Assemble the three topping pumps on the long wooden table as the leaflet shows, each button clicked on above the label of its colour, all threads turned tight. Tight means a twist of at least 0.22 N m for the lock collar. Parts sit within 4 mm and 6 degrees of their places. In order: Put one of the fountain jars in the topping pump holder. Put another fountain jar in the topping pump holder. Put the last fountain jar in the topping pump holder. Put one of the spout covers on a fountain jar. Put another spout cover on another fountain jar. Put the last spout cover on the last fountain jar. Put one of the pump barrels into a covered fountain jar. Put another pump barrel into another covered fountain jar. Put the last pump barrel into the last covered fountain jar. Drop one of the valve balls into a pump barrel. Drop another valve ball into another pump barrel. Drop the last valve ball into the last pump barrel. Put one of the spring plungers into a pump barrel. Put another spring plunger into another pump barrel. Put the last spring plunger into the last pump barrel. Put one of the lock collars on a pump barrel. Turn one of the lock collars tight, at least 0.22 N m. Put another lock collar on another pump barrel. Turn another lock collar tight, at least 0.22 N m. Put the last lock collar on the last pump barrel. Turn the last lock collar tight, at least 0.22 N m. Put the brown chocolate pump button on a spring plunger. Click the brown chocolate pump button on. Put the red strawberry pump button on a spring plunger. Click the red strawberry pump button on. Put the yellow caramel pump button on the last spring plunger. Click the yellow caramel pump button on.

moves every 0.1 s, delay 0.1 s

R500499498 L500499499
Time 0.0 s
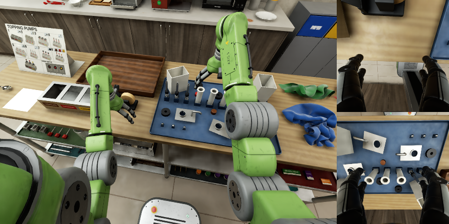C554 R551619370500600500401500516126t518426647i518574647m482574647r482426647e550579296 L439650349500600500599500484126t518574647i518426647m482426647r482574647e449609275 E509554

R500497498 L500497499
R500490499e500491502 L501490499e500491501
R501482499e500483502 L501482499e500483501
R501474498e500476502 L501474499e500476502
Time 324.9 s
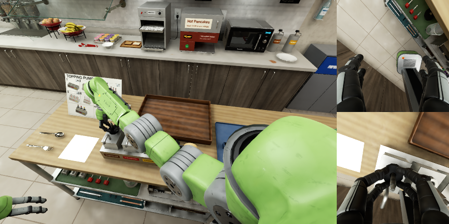C545 R426654372500600500600500499014t518485647i518515646m482515646r482485646e481596317 L372653271500600500582500557126t518574647i518426647m482426647r482574647e430617226 E465545

R503505499499560500500
R503505499499560500500t501499500m500500501
R502505498500559500500i500501501
R502505498500559500500t499500500i500500501r500501500
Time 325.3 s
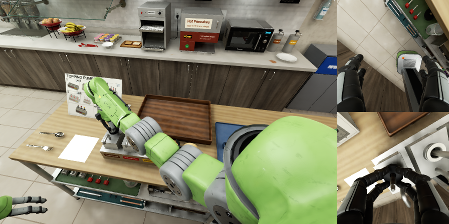C545 R426654372499600500567501425013t519485646i518513646m482515646r482486646e481599317 L372653271500600500582500557126t518574647i518426647m482426647r482574647e430617226 E465545

R502505498499559499500t499504499i500495498m500495498r500506498
R502505499499559499500t499506498i500492497m500491497r500510497
R502504499500559500500i500494497m500493497r500507497
R502504498500560500500t500498501i500506502m500504502r500495502
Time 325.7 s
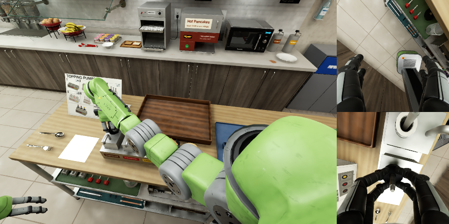C545 R426654372500600501491501400004t518488645i518508644m482510644r482492644e481602317 L372654271500600500582500557126t518574647i518426647m482426647r482574647e430617226 E465545

R502503497499560500500t500496502i500508503
R501503497499559501500t500494503
R502504497499559500500i500505502r500495502
R502504498499559500500m500504501r500496501
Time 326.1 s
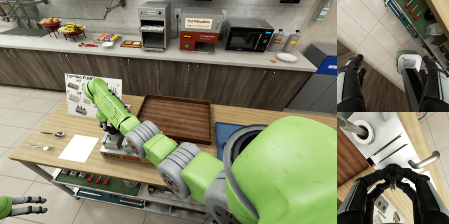C545 R426654372500600501421501439011t518486646i518513646m482513646r482487646e480603317 L372653271500600500582500557126t518574647i518426647m482426647r482574647e430617226 E465545

R502505498499560500500t501497502m500503501r500496501
R503505498500560500500t501497502i500503501m500503501
R503505498500559500500i500504501
R503505498500559500500
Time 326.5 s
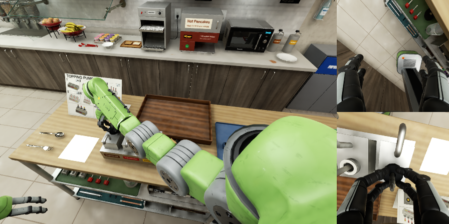C545 R426654372501600501401500517013t518486647i518514646m482515647r482485647e480604318 L372653271500600500582500557126t518574647i518426647m482426647r482574647e430617226 E465545

R502505498500560500500i500503501
R502505498500560500500t501496501
R502505498500557500500
R502505498500548500500t501495501
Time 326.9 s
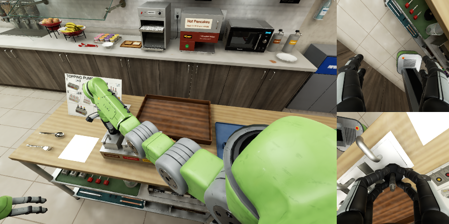C545 R426654372501600500445500584014t519486647i518515647m482516647r482484647e480604318 L372653271500600500582500557126t518574647i518426647m482426647r482574647e430617226 E465545

R502505498500535500500
R502505498500520500500t500496501i500502501
hold
Rr500499500
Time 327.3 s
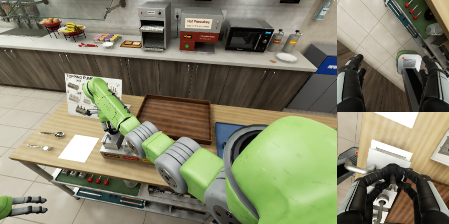C545 R426654372500600500484500599015t519484647i518515647m482516647r482484647e480605318 L372653271500600500582500557126t518574647i518426647m482426647r482574647e430617226 E465545

hold
Rt500498501m500500501
hold
R502504498t500494501i500506501m500504500r500496500
R502501498t500487501i500512501m500511500r500492500
R502497498499501500500t499480500i500520500m500519500r500487500
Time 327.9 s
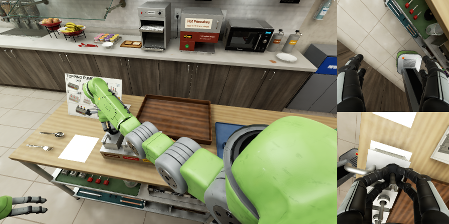C545 R426654371500600500484500599021t519481647i518518647m482518647r482481646e480605318 L372653271500600500582500557126t518574647i518426647m482426647r482574647e430617226 E465545

R502492499t499477499i500524499m500519499r500485500
R502489499500499500500t500491499i500518499m500510500r500490500
R502490499500489500500t500501500i500504500m500503500
R503494498500477500500i500496500m500499500
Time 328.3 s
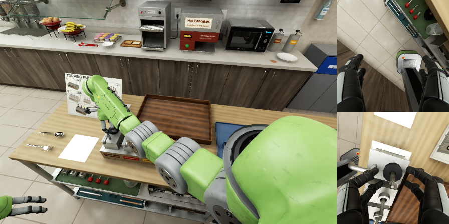C545 R426651371500600500479500598060t518463646i518539646m482535647r482468647e480604317 L372653271500600500582500557126t518574647i518426647m482426647r482574647e430617226 E465545

R502497498500463500500t500504500i500494500
R502500498500452500500
R502500499500446500500m500499500
R502501499500445500500
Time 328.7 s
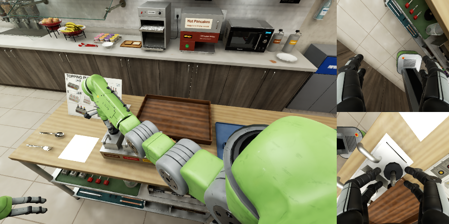C545 R426651371501600500426500567051t518467647i518534646m482534646r482467647e480603317 L372653271500600500582500557126t518574647i518426647m482426647r482574647e430617226 E465545

R502500500500445500500
R502500499500446500500
R502500499500455500500
R501501499500467500500
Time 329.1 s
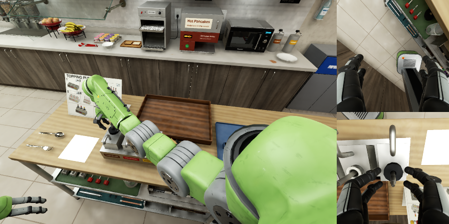C545 R427651371500600500400500501051t518467646i518534646m482533646r482467647e481603317 L372653271500600500582500557126t518574647i518426647m482426647r482574647e430617226 E465545

R501506499500482500500
R502512499
R502516499
R502515499
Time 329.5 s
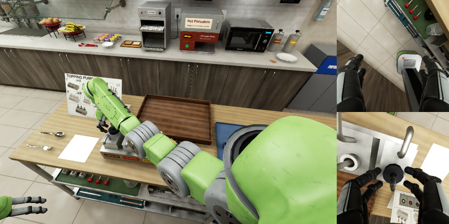C545 R426656371501600500401501485051t518467646i518534646m482533646r482467647e481604317 L372653271500600500582500557126t518574647i518426647m482426647r482574647e430617226 E465545

R502509499
hold
hold
hold
hold
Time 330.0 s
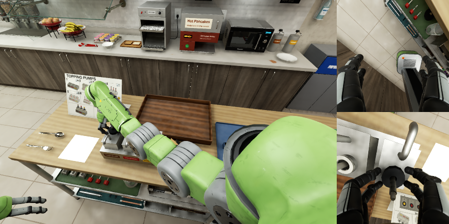C545 R426658371500600500401500485051t518467646i518534646m482533646r482467647e481605317 L372653271500600500582500557126t518574647i518426647m482426647r482574647e430617226 E465545

Rt500505500i500495500m500495500r500506500
Rt500511500i500489500m500489500r500511500
Rt500503499i500495499m500495499r500505499
Rt500510497i500485496m500485496r500515496
Rt500517494i500474491m500473490r500526490
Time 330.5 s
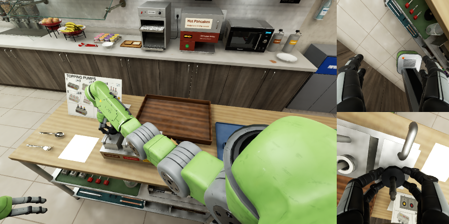C545 R427658371500600500401501485038t518473646i518527646m482528646r482474646e481605317 L372654271500600500582500557126t518574647i518426647m482426647r482574647e430617226 E465545

R502499499t500523492i500468487m500467486r500533486
Rt500519494i500473490m500471489r500528489
Rt500515495i500478493m500476492r500523492
R502499499500503500500t500517494i500475491m500473490r500526490
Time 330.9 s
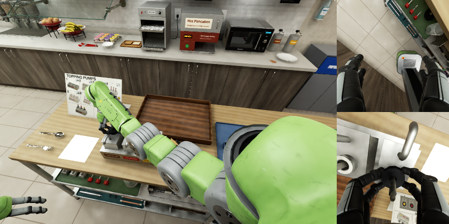C545 R427658371501600500401501485034t519475646i518525645m482526646r482475646e481605317 L372653271500600500582500557126t518574647i518426647m482426647r482574647e430617226 E465545

R502500499500508500500t500519493i500471489m500470488r500530488
R502500499500516500500t500517494i500475491m500473490r500526490
R502500499500523500500t499513496i500480494m500478493r500521493
R502500499500527500500t499514495i500478493m500476492r500523492
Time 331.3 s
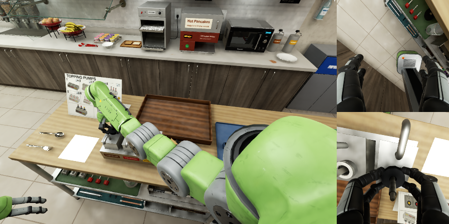C545 R426658371501600500400501505034t519475646i518525645m482526646r482475646e481605317 L372654271500600500582500557126t518574647i518426647m482426647r482574647e430617226 E465545

R502500499500529500500t499517494i500475491m500473490r500526490
R502500499500526500500t500520493i500471489m500469488r500529488
R502500499500521500500t500521492i500470488m500468487r500531487
R503500499501514500500
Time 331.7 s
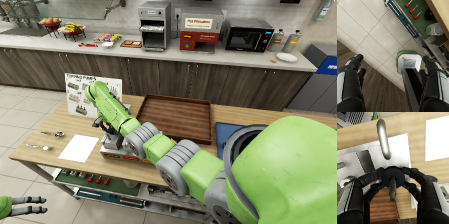C545 R426658371501600500408501539034t519475646i518525645m482526646r482476646e481605317 L372654271500600500582500557126t518574647i518426647m482426647r482574647e430617226 E465545

hold
hold
hold
R503500499500505500500
R503500499500509500500
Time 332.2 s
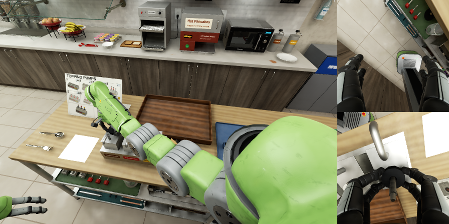C545 R426658371501600500410500543034t519475646i518525645m482526646r482476646e481606317 L372654271500600500582500557126t518574647i518426647m482426647r482574647e430617226 E465545

R503500499500511500500
R503500499500511500500
R503500499500508500500
hold
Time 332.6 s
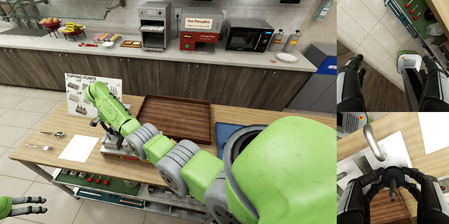C545 R426658371501600500416500554034t518475646i518525645m482527646r482476646e481606317 L372654271500600500582500557126t518574647i518426647m482426647r482574647e430617226 E465545

hold
Rt500516494i500477492m500474491r500523491
Rt500505499i500492498m500491498r500508498
Rt500499500i500501500m500501500r500499500
Rt500499500i500501500m500501500r500499500
Rt500498500i500501500m500501500r500498500
R502500500t500498500i500501500m500501500r500498500
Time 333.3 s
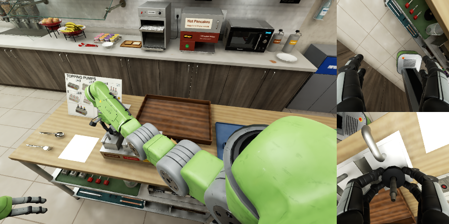C545 R426659371501600500417500555039t518473646i518528646m482530646r482474646e481606317 L372654271500600500582500557126t518574647i518426647m482426647r482574647e430617226 E465545

Rt500497500i500502500m500502500r500497500
Ri500502500r500497500
Rt500499500m500501500r500498500
Ri500501500m500499500
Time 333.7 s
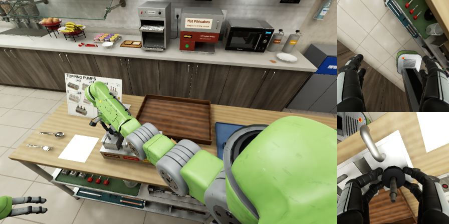C545 R426659371501600500417501556044t518470646i518530646m482531646r482471646e481606317 L372653271500600500582500557126t518574647i518426647m482426647r482574647e430617226 E465545

R502496499m500499500
R502486499r500501500
R502473499i500499500
R502462499
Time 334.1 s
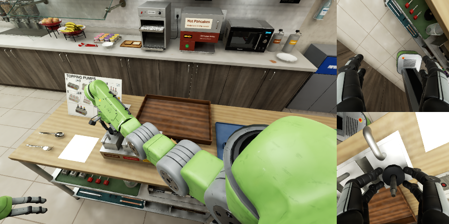C545 R427654371501600500417500556045t518470646i518531646m482531646r482471646e481604317 L372654271500600500582500557126t518574647i518426647m482426647r482574647e430617226 E465545

R502456499t500499500i500500501m500501500r500498500
R501461499r500497500
R501471498t500498500i500501500
R501481498i500501500
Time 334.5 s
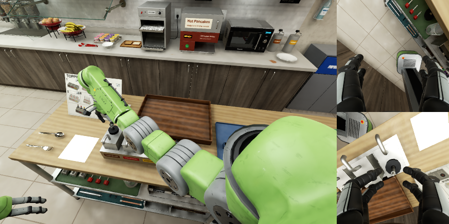C545 R426639371500600500417500556046t518469646i518531647m482531646r482469646e479597318 L372653271500600500582500557126t518574647i518426647m482426647r482574647e430617226 E465545

R502487499t500499501
hold
hold
hold
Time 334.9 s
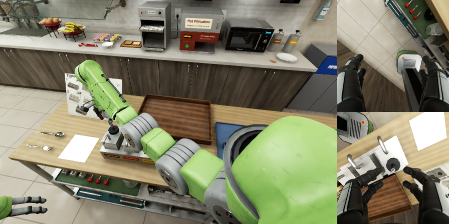C545 R426636371501600500417500556047t518468647i518531646m482531646r482469646e479595319 L372653271500600500582500557126t518574647i518426647m482426647r482574647e430617226 E465545

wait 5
R503499499
hold
hold
hold
B498498500
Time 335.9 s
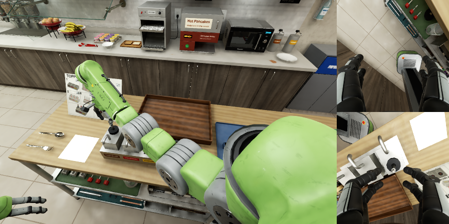C545 R427636371501600500417501556047t518468647i518531646m482531646r482469646e479595319 L372653271500600500582500557126t518574647i518426647m482426647r482574647e430617226 E465545

B492491500
B482480500
B473470500
B465462500
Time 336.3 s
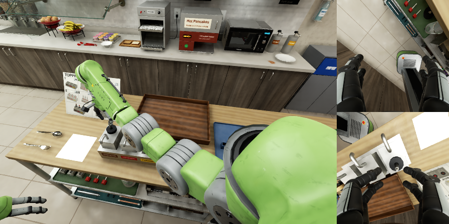C545 R429636371502600500417501556047t518468647i518531646m482531646r482469646e483596318 L374654270501600500582500557126t518574647i518426647m482426647r482574647e435617225 E465545

B460455500
B457451500
R502499498 B456451501
B457453501
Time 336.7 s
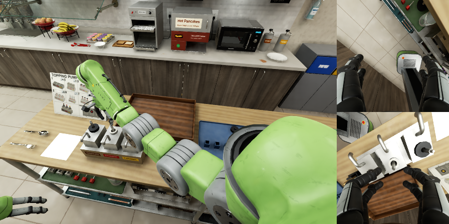C545 R426636371500600500417500556047t518468647i518531646m482531646r482469646e478596319 L372653271499600500582500557126t518574647i518426647m482426647r482574647e429617226 E465545

B462458500
B469465500
B476474500
B485484500
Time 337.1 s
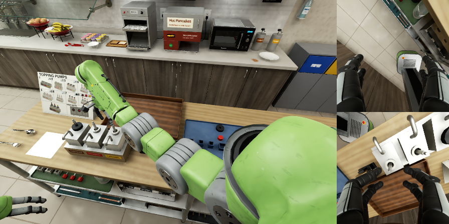C545 R426635371500600500417500556047t518468647i518531646m482531646r482469646e477595319 L371653271499600500582501557126t518574647i518426647m482426647r482574647e428617226 E465545

hold
hold
hold
hold
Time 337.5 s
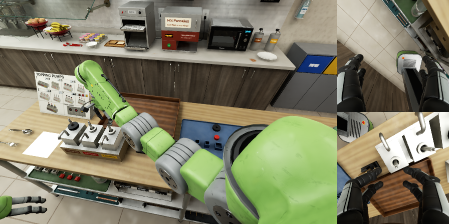C545 R426636371501600500417501556047t518468647i518531646m482531646r482469646e479595319 L372654271500600500582500557126t518574647i518426647m482426647r482574647e430617226 E465545

hold
hold
hold
hold
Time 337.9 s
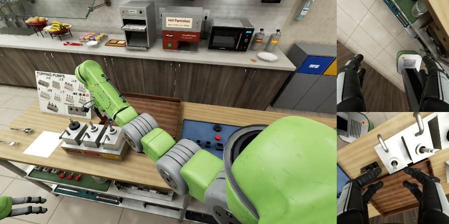C545 R427636371501600500417500556047t518468647i518531646m482531646r482469646e479596319 L372653271500600500582500557126t518574647i518426647m482426647r482574647e430617226 E465545

hold
hold
R515500500500499500500t500499499i500501500m500501500r500499500
R533499501t500495499i500506500m500506500r500494500
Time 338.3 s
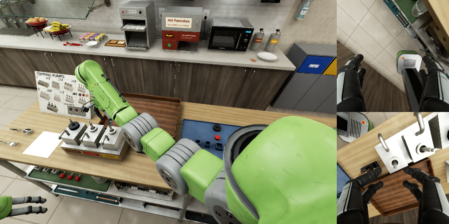C545 R429636371501600500417501556048t518468647i518532646m482532646r482469646e481596318 L373654271500600500582500557126t518574647i518426647m482426647r482574647e431617226 E465545

R552499502500498500500t500495500
R563498503500497500500i500504500
R569499504499496500500
R569500506499496500500
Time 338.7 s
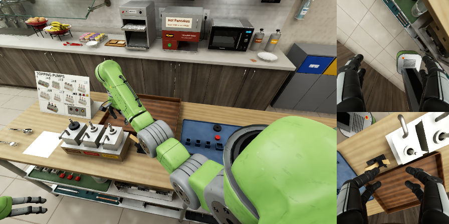C545 R451635373500600501415499552057t518463647i518537646m482537646r482463646e495602315 L372653271500600500582500557126t518574647i518426647m482426647r482574647e430617226 E465545

R568500508499496499500
R568500511499496499500
R567500514499496499500
R567500516499496499500
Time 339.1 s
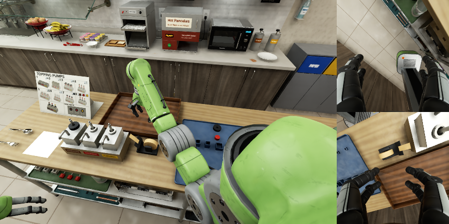C545 R478636377499600500412499547057t518463647i518537646m482537646r482463646e510601313 L372654271500600500582500557126t518574647i518426647m482426647r482574647e430617226 E465545

R567500517500496499500
R567499516500495499500
R568499515500495499500
R567499513500495499500
